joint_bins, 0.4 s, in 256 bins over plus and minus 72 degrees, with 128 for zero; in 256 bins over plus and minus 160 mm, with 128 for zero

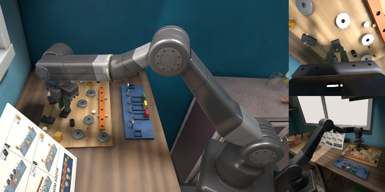R joints -12 62 43 0 75 -75, 751 86 903, 0 0 -100, -100 5 0, 19. Torso joints 443. Base. Camera 335 555 1509, 18 -75 -64, -92 -36 17

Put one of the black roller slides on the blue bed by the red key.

128 129 129 128 126 128 44 128 128 128 128
